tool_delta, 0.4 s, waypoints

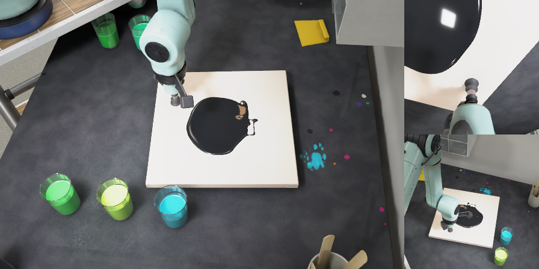R -105 735 597, 0 100 0, -80 0 -61, 0. Camera 763, -5 82 57, 100 6 0

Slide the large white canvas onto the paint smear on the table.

R587436500500500500500
